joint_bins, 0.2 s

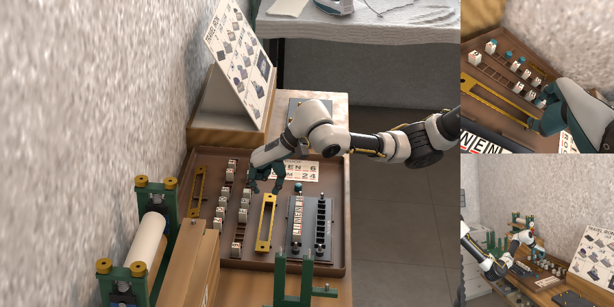R joints 15 35 102 14 -84 35, 490 -454 931, -1 0 -100, 85 -52 -1, 16, tips 15 25 124, 15 68 126, 7 43 74, -10 40 65, -22 39 59. Torso joints 374. Base. Camera 1086 720 1874, -33 -77 -54, -92 40 -1

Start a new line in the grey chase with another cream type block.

135 143 104 138 142 116 42 128 128 128 128 128 128 128 128 128 128 128 128 128 128 128 128 128 128 128
